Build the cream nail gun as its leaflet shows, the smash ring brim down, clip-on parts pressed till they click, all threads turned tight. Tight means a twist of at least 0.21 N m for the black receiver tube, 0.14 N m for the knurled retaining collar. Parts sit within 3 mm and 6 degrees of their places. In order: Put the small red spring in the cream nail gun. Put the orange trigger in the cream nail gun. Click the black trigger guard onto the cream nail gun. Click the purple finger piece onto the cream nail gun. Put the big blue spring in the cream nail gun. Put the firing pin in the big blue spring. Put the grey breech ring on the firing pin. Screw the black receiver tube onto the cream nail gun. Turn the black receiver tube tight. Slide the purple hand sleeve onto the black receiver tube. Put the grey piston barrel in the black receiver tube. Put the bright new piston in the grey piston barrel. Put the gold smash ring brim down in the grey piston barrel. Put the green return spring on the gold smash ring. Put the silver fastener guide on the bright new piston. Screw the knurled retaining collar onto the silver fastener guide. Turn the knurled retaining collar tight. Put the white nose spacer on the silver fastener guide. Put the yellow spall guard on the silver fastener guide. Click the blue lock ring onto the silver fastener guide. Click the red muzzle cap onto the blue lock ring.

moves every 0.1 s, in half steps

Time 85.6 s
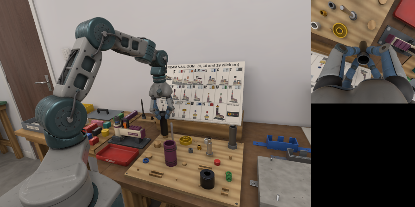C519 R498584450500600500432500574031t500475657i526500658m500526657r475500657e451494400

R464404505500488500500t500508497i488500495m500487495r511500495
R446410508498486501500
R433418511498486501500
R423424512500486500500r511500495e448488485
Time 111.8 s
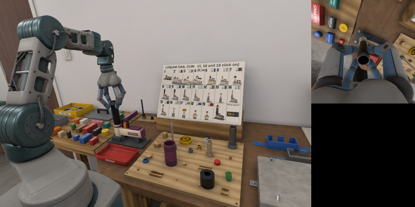C519 R439570459500600500573500432041t500470657i530500657m500530657r470500657e416491392

R500500500500394500500
R500500500500394500500
R500500500500394500500e500502500
R500500500500394500500t500500501i500500501
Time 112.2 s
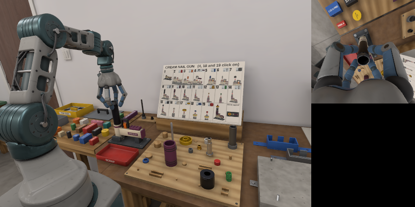C519 R439571459500600500600500502043t500469657i531500657m500531657r469500657e416490392

R500500500500394500500
R502500499500394500500
R500500500498394501500
R500498500498394501500
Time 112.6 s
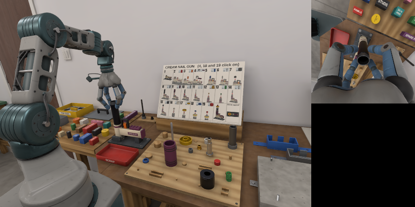C519 R439570459500600500569500572043t500469658i531500658m500531657r469500657e417489392

R500500500500394500500
R502500499500394500500
R500500500500394500500e500500500
R500500500500394500500
